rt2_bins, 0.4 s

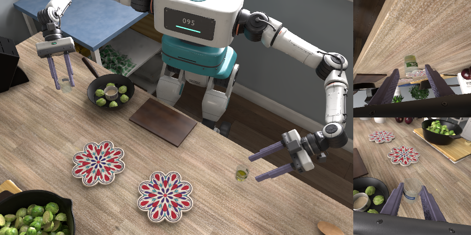R 501 -348 125, 60 51 -61, 62 -78 -4, 42. L 532 395 63, 41 -71 -57, 87 50 0, 66. Base. Camera 1140 329 978, -60 -22 -77, -37 93 3

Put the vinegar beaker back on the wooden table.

0 143 117 69 128 120 104 177 141 104 110 129 130 128 124 128 128 128
